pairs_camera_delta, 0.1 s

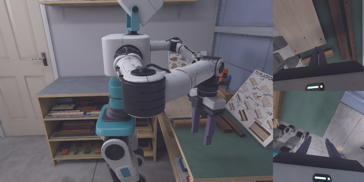R 237 164 626, 2 93 36, 29 34 -90, 64. L 344 91 1001, 2 93 36, 98 5 -17, 6. Base. Camera 542, -2 -93 -36

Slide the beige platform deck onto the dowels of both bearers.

R: position x=+6 y=-9 z=+40 rotation rx=+0.2 ry=-7.8 rz=-3.4 grip=+3 | L: position x=-8 y=-31 z=+43 rotation rx=+0.3 ry=-1.5 rz=-0.2 grip=+19 | base forward=+0 left=+0 turn_left=+0.0
